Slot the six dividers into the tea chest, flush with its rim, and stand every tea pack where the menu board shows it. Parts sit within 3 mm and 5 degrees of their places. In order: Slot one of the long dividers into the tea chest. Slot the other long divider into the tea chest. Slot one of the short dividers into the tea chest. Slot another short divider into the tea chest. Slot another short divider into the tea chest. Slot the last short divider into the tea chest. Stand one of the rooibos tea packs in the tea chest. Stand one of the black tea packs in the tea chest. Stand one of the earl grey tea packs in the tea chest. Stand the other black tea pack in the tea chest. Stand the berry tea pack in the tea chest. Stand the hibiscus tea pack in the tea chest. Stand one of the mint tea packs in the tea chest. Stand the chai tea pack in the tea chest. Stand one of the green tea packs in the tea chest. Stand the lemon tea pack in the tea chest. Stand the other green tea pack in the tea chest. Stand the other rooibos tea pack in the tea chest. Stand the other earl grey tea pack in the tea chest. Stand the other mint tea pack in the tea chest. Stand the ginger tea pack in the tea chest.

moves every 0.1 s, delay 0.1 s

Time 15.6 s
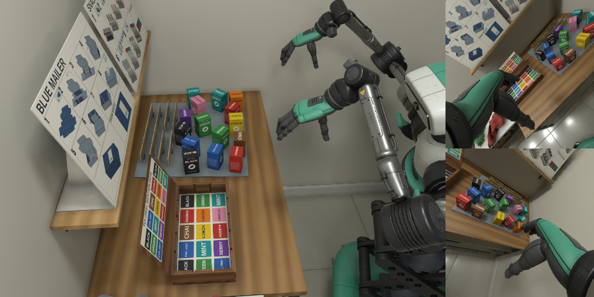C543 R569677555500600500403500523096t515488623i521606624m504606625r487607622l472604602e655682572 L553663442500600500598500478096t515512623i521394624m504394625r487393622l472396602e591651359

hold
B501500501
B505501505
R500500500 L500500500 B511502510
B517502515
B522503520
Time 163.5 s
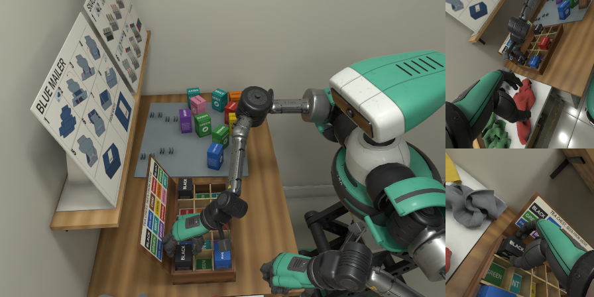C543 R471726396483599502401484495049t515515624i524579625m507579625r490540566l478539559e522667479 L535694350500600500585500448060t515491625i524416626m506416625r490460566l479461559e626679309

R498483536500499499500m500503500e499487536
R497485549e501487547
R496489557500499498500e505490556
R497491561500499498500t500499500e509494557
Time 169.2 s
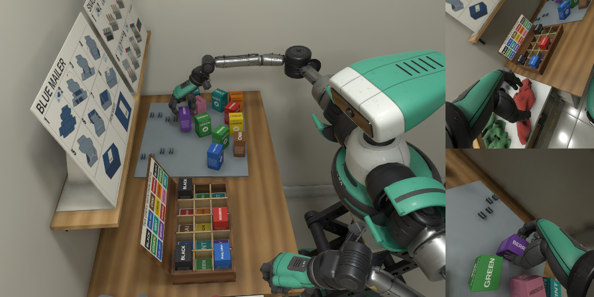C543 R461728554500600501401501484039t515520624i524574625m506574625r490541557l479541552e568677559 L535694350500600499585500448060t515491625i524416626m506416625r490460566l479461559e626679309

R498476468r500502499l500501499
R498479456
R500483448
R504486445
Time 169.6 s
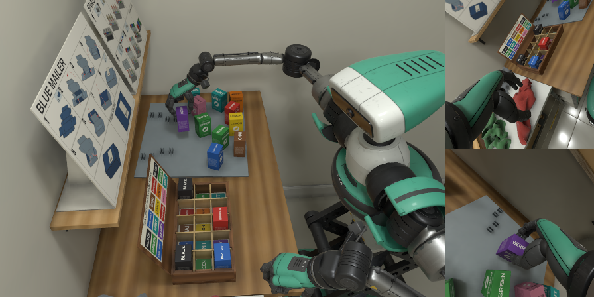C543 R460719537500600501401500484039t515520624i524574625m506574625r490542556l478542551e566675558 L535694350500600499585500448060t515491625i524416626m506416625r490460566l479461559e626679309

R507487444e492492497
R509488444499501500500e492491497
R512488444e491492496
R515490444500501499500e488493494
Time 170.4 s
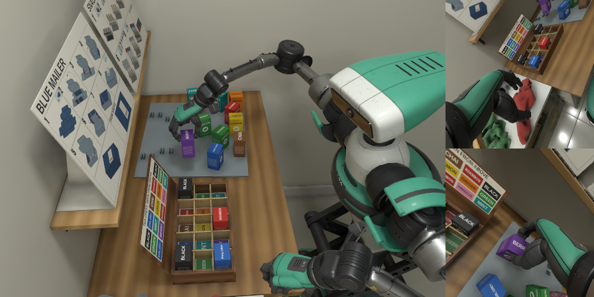C543 R471709489499600500401499488039t515520624i524574625m506574625r490542556l478542551e556668552 L535694350500600499585500448060t515491625i524416626m506416625r490460566l479461559e626679309

R520487447500502500500
R520487447500502500500
R520488446
R520488446500502500500e477479472
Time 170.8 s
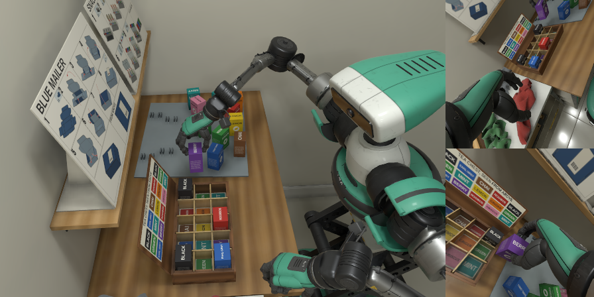C543 R479704466499600501400499490039t515520624i524574625m506574625r490542556l478542551e547661543 L535694350500600499585500448060t515491625i524416626m506416625r490460566l479461559e626678309

R521491446e477477466
R520493446500502500500e478479464
R519496446e478483460
R519500446499501500500e479486455
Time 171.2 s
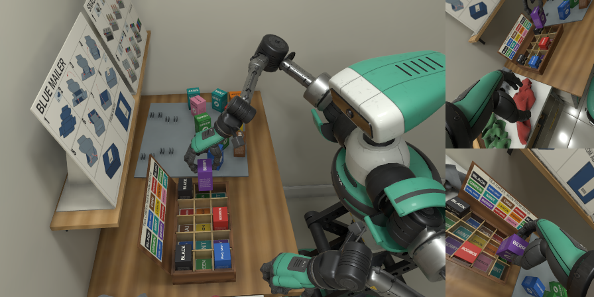C543 R487701443498600501400498493039t515520624i524574625m506574625r490542556l478542551e537652527 L535694350500600499585500448060t515491625i524416626m506416625r490460566l479461559e626679309

R519505446499501500500e481489453
R517508446499501500500e483492450
R515510451500501500500
R513512458
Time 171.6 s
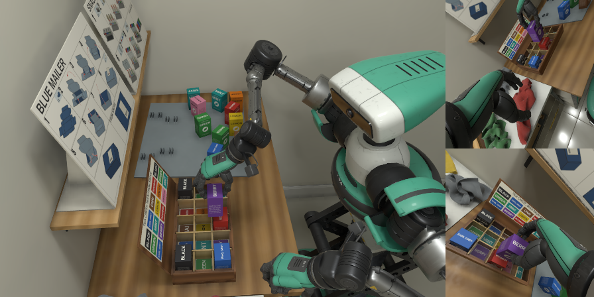C543 R494704420498600501400498495039t515520624i524574625m506574625r490542556l478542551e529648507 L535694350500600499585500448060t515491625i524416626m506416625r490460566l479461559e626679309

R510513470
R506512483
R502507493
hold
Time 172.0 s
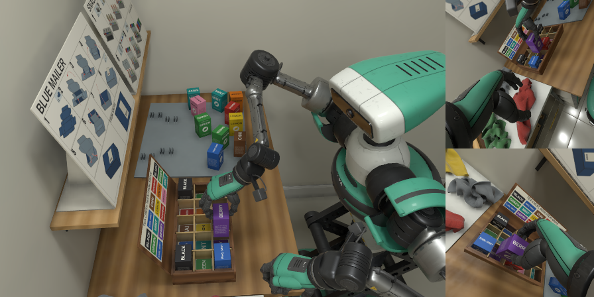C543 R497709411498600501400498495039t515520624i524574625m506574625r490542556l478542551e527650497 L535694350500600499585500448060t515491625i524416626m506416625r490460566l479461559e626679309

hold
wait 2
R501504500
R501510500499500499500
R500518500e498505499
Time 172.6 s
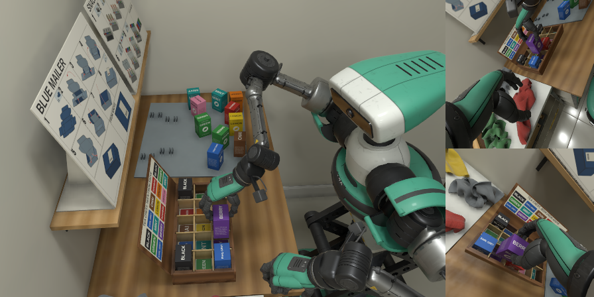C543 R497710411498600500400498495039t515520624i524574625m506574625r490542556l478542551e527651497 L535694350500600499585500448060t515491625i524416626m506416625r490460566l479461559e626679309

R500521500
R500518500
R500512500
R500509500
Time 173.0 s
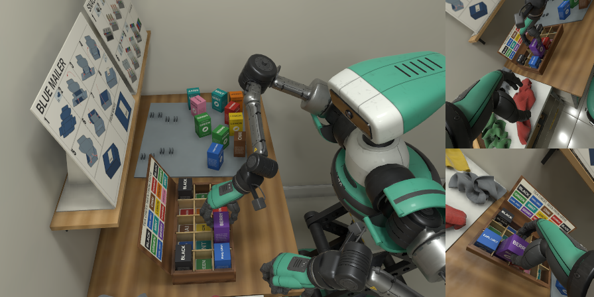C543 R497718411499600499400499495039t515520624i524574625m506574625r490542556l478542551e526653497 L535694350500600499585500448060t515491625i524416626m506416625r490460566l479461559e626679309

R500508500
R500509500
R501512500
R501517500
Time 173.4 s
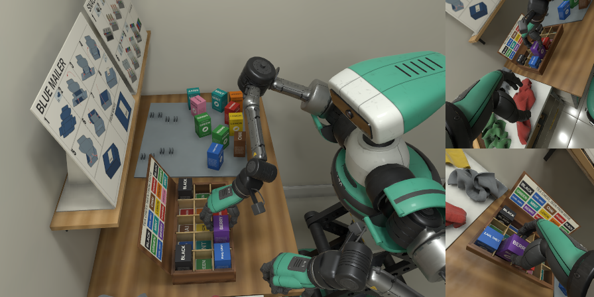C543 R497722411499600499400499495039t515520624i524574625m506574625r490542556l478542551e525655496 L535694350500600499585500448060t515491625i524416626m506416625r490460566l479461559e626679309

R500521500
R500520501e498506495
R500515500t501507499i500497499m500497499
R501507500t500503500i500499500m500499500
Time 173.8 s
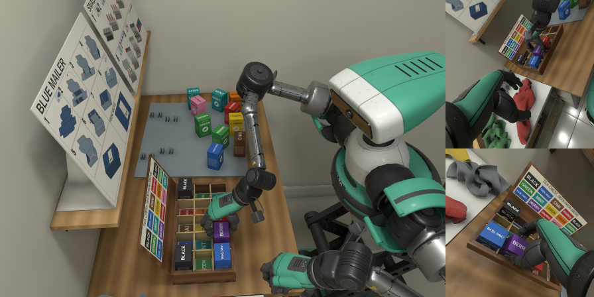C543 R497730411499600500400499495039t515520624i524574625m506574625r490542556l478542551e524658495 L535694350500600499585500448060t515491625i524416626m506416625r490460566l479461559e626679309

Rt500499500i500501500m500501500
R500500501t500499500i500501500m500501500
Rt500498500i500502500m500502500
Rt500498500i500502500m500502500
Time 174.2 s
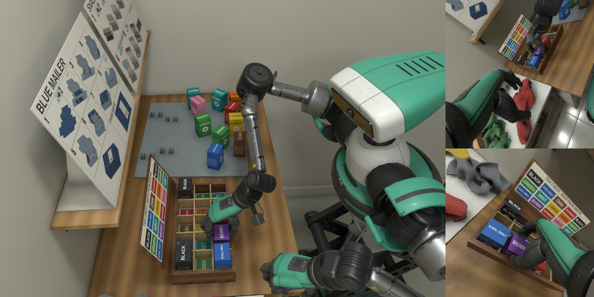C543 R497731411499600499400499495042t515518624i524575625m506575625r490542556l478542551e524658495 L535694350500600499585500448060t515491625i524416626m506416625r490460566l479461559e626679309

Rt500497500i500503500m500503500
Rr500499501l500499501
Rr500497503
Rr500499506l500499504
Rr500499505l501499503
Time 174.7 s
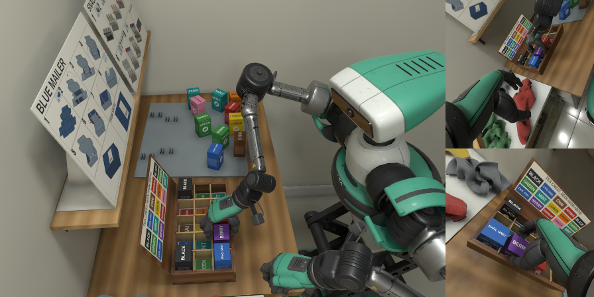C543 R497732411499600499400499495049t515515624i524578625m507579625r490540559l478541552e524658495 L535694350500600499585500448060t515491625i524416626m506416625r490460566l479461559e626679309

Rl501499506
Rr500500502
Rr500500502l500499504
Rr500500502l500500502
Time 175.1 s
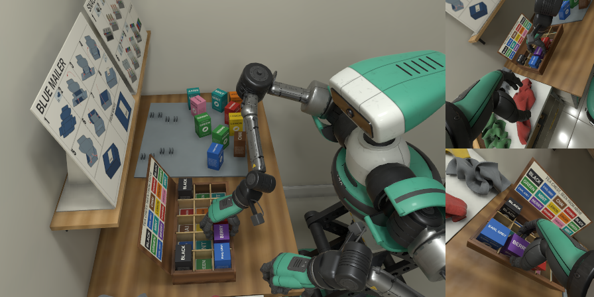C543 R497732411499600499400499495049t515515624i524578625m507579625r490540564l479539559e524658495 L535694350500600499585500448060t515491625i524416626m506416625r490460566l479461559e626679309

R500498500r500500502
R500492500r500500502
R500485502
R499481509500499500500
R497481519t500497500i500503500m500503500
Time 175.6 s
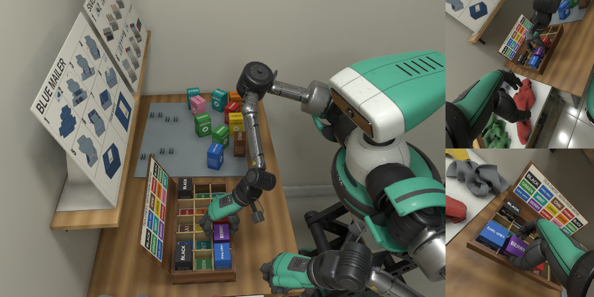C543 R497727411499600499400499495049t515515624i524578625m507579625r490540566l479539559e524656497 L535694350500600499585500448060t515491625i524416626m506416625r490460566l479461559e626679309

R494481534500497500500
R492483546500496500500m500503500e515493550
R491486554500495500500e520498555
R491490557501494500500e525504559
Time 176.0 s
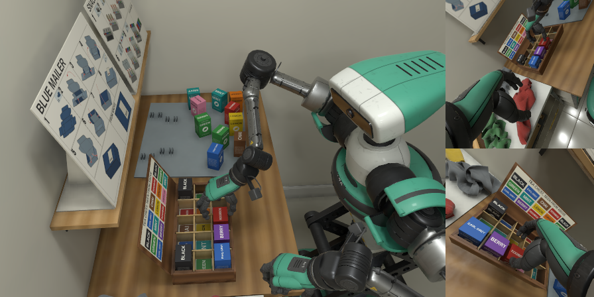C543 R495720427499600499400499490054t515512624i524581625m507582625r490540566l479539559e530654517 L535694350500600500585500448060t515491625i524416626m506416625r490460566l479461559e626679309

R491495559501494500500e530509559
R492499559500494499500
R491500558500493499500
R491503559501493500500
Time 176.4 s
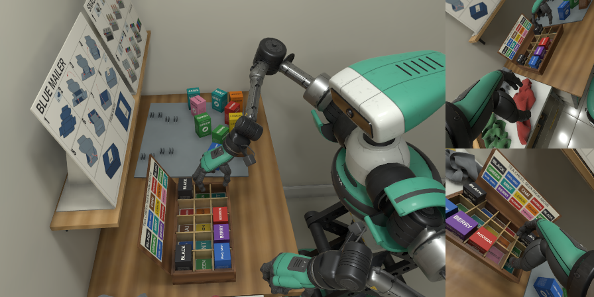C543 R491718452499600499402499481054t515512624i524581625m507582625r490540566l479539559e545661541 L535694350500600500585500448060t515491625i524416626m506416625r490460566l479461559e626679309

R491505559501493500500
R492506559500492500500
R492506559500492500500
R491506559501492500500
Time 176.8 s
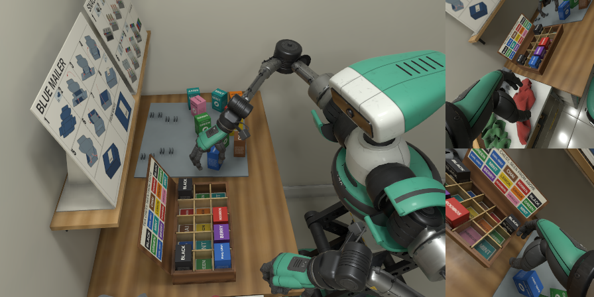C543 R487720477500600499405499470055t515512624i524581625m507582625r490540566l479539559e563672556 L535694350500600500585500448060t515491625i524416626m506416625r490460566l479461559e626679309

R491505559501492500500
R491504558501492500500
R492503559501492500500
R492503559501492500500
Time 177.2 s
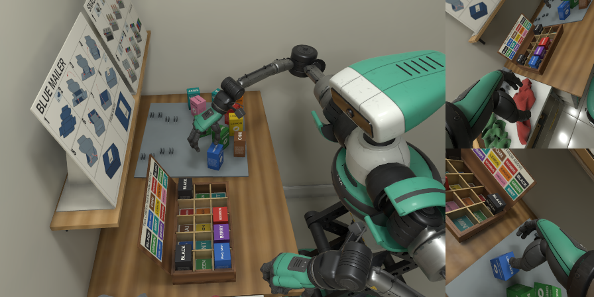C543 R484722503500600500409500459055t515512624i524581625m507582625r490540566l479539559e577679561 L535694350500600500585500448060t515491625i524416626m506416625r490460566l479461559e626679309

R492502559500492500500
R491501559500493500500e508506500
R491501559501493500500e502504499
R491500558501493500500e497501499
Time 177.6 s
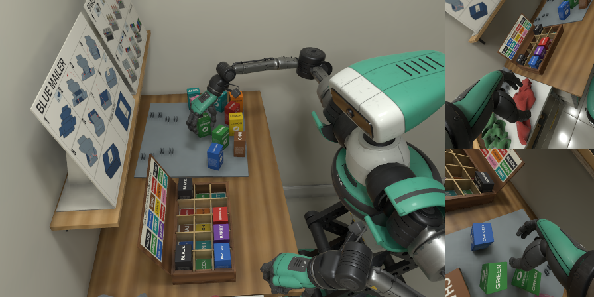C543 R481724528501600500414500449055t515512624i524581625m507582625r490540566l479539559e581682562 L535694350500600499585500448060t515491625i524416626m506416625r490460566l479461559e626679309

R491499558501493500500
R492500559501494500500
R492500559501494500500
R492500558501495500500
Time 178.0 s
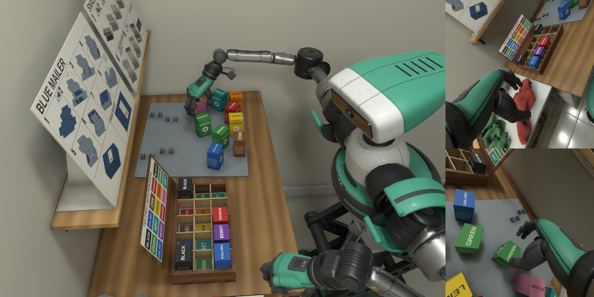C543 R477724553501600500419501441055t515512624i524581625m507582625r490540566l479539559e576679561 L535694350500600499585500448060t515491625i524416626m506416625r490460566l479461559e626679309

R492501553501497500500e474488493
R493502546501498500500e473487490
R495504533
R497506520
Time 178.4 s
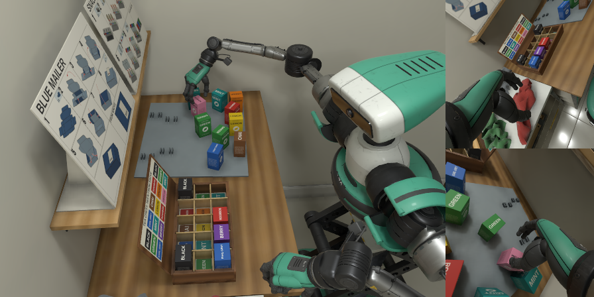C543 R474724574501600500422501437055t515512624i524581625m507582625r490540566l479539559e565675557 L535694350500600499585500448060t515491625i524416626m506416625r490460566l479461559e626679309

R499505510
hold
hold
hold
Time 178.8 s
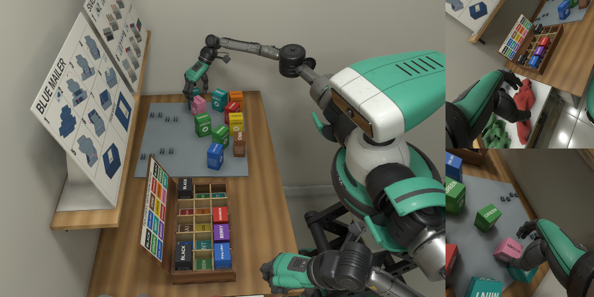C543 R474726578502600501422502437055t515512624i524581625m507582625r490540566l479539559e563675556 L535694350500600499585500448060t515491625i524416626m506416625r490460566l479461559e626679309

hold
R499505500
R499510500
R499515500
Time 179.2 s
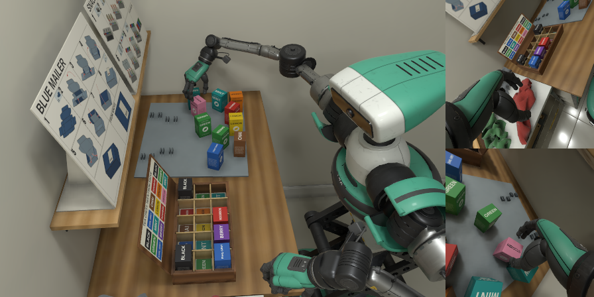C543 R474727578502600501422502437055t515512624i524581625m507582625r490540566l479539559e562675556 L535694350500600499585500448060t515491625i524416626m506416625r490460566l479461559e626679309

R499516500t500503500i500497500m500497500
R500513500t501504500i500498500m500498500
R500507500t501509499i499496500m500496499r500501498l500500498
R500503500t500501500i500499500m500499500r500501500l501500500
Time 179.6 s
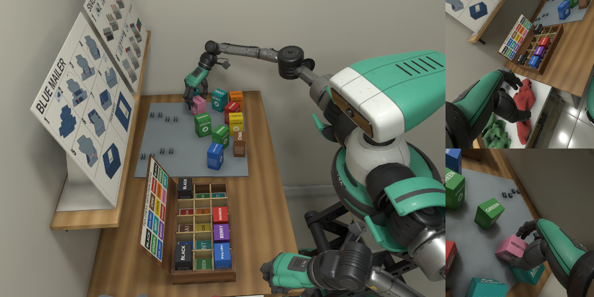C543 R473733578502600501422502437050t515515624i524579625m507580625r490540566l479539559e562677556 L535694350500600499585500448060t515491625i524416626m506416625r490460566l479461559e626679309

Rm500499500r500500501l500500501
hold
Rt500502500i500497500m500498500
Rt500505500i500495500m500495500
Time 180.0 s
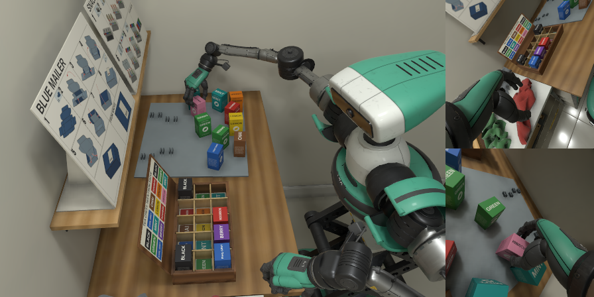C543 R473734578501600501422502437047t515516624i524578625m507578625r490540566l478539560e561677556 L535694350500600499585500448060t515491625i524416626m506416625r490460566l479461559e626679309

hold
Rt500504500i500495500m500495500
Rt500502500i500499500m500499500
Rt500507499i499498500m500498500r500500498l501500498
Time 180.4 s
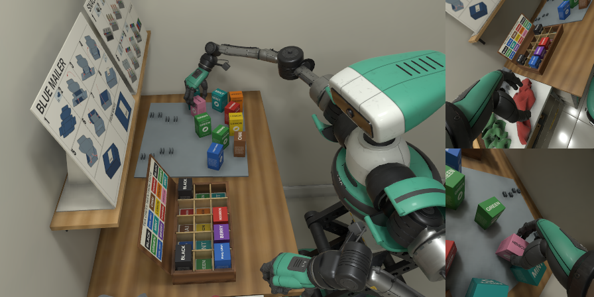C543 R473733578501600501422502437041t515518625i524574626m507574625r490540566l478539560e561677556 L535694350500600499585500448060t515491625i524416626m506416625r490460566l479461559e626679309

Rt501511498i499496499m500497499r500500497
Rr500500497l501500497
Rt501511498i500494499m500494498r500500497
Rr500500497l500500498
Rr500500497l500500498
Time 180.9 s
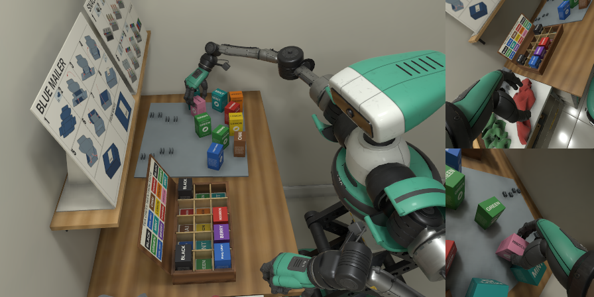C543 R473734578502600501422502437039t515520624i524574625m507574625r490540562l479539557e562677556 L535694350500600499585500448060t515491625i524416626m506416625r490460566l479461559e626679309

Rr500500497l500500498
hold
R500498500m499495499r500501497l500501498
R500491499
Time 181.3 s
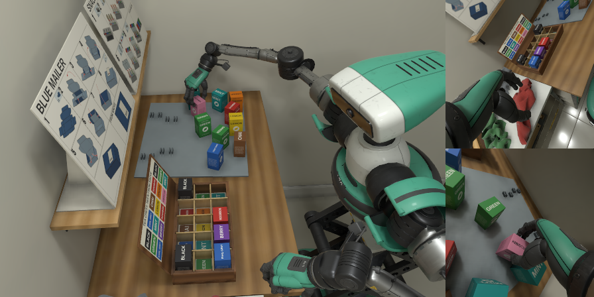C543 R473733578502600501422502437039t515520624i524574625m507574625r490540559l479540554e562677556 L535694350500600499585500448060t515491625i524416626m506416625r490460566l479461559e626679309

R500481498
R501469493r499501499l500501498
R502461486500501500500
R503457475500503501500
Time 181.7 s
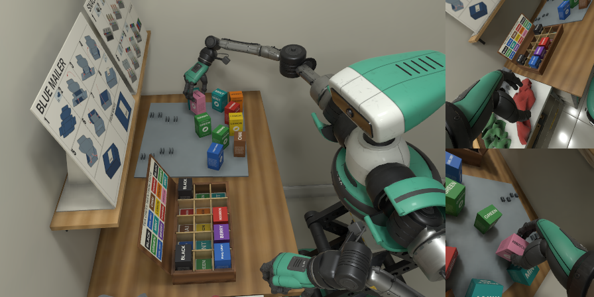C543 R473722575501600501422501438039t515520624i524574625m506574625r490541557l478541552e565675557 L535694350500600499585500448060t515491625i524416626m506416625r490460566l479461559e626679309

R504458465499505500500r500501499
R504463457499507500500
R505469451500508500500
R507476446500508500500
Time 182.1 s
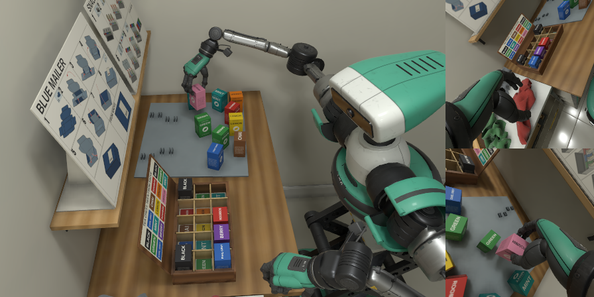C543 R475706558500600501416501446039t515520624i524574625m506574625r490542556l478541551e574676560 L535694350500600499585500448060t515491625i524416626m506416625r490460566l479461559e626679309

R508482443499509500500
R510490442499509500500
R511497442499509500500
R512503442499510500500
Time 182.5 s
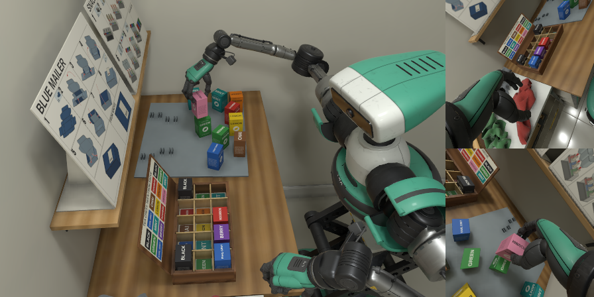C543 R479701533500600501410500457039t515520624i524574625m506574625r490542556l478541551e578678561 L535694350500600499585500448060t515491625i524416626m506416625r490460566l479461559e626679309

R513507442499510500500
R513508442499510500500
R512509442499510499500
R511506441499510500500
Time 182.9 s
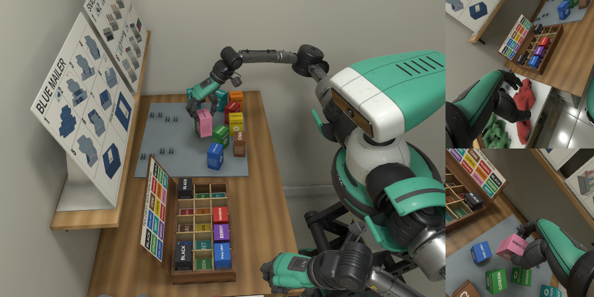C543 R484704508499600501404499471039t515520624i524574625m506574625r490542556l478541551e576677561 L535694350500600499585500448060t515491625i524416626m506416625r490460566l479461559e626679309

R510503441499509500500
R510501441499509500500
R509500441499509500500
R509499442499508500500
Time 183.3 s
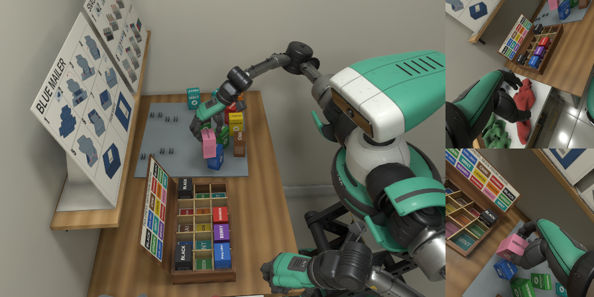C543 R488705483498600500401498485039t515520624i524574625m506574625r490542556l478541551e562671556 L535694350500600499585500448060t515491625i524416626m506416625r490460566l479461559e626679309

R510499442499508500500e467451469
R511500442500507500500
R512499442500507500500
R512503446t500510499i499494499m500495499r500501499
